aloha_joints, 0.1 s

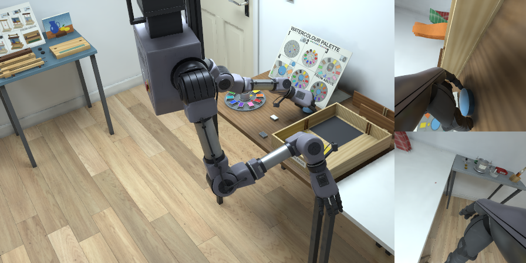R joints 1 13 107 -11 -97 96, 439 -401 129, 25 23 -94, -2 -97 -24, 96, tips 15 -12 123, 26 105 124, 5 106 125, -16 106 122, -40 102 103. L joints 33 0 43 34 -26 -89, 696 246 17, 54 30 -78, -59 80 -10, 42, tips 14 -7 124, 24 -85 126, 5 -44 74, -11 -40 66, -27 -38 60. Torso joints 634. Base. Camera -222 -1359 1307, 17 77 -61, 96 -28 -8
[0.580, 0.005, 0.753, 0.590, -0.456, -1.552, 0.44, 0.014, -0.007, 0.124, 0.024, -0.085, 0.126, 0.005, -0.044, 0.074, -0.011, -0.040, 0.066, -0.027, -0.038, 0.060, 0.025, 0.223, 1.866, -0.196, -1.689, 1.671, 1.00, 0.015, -0.012, 0.123, 0.026, 0.105, 0.124, 0.005, 0.106, 0.125, -0.016, 0.106, 0.122, -0.040, 0.102, 0.103, 0.634, 0.000, 0.000, 0.000]

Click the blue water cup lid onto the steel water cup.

[0.575, 0.005, 0.759, 0.590, -0.459, -1.551, 0.40, 0.015, -0.010, 0.124, 0.024, -0.082, 0.126, 0.005, -0.044, 0.074, -0.011, -0.040, 0.066, -0.027, -0.038, 0.059, 0.025, 0.223, 1.866, -0.194, -1.690, 1.671, 1.00, 0.015, -0.012, 0.123, 0.026, 0.105, 0.124, 0.005, 0.106, 0.125, -0.016, 0.106, 0.122, -0.040, 0.102, 0.103, 0.634, 0.000, 0.000, 0.000]
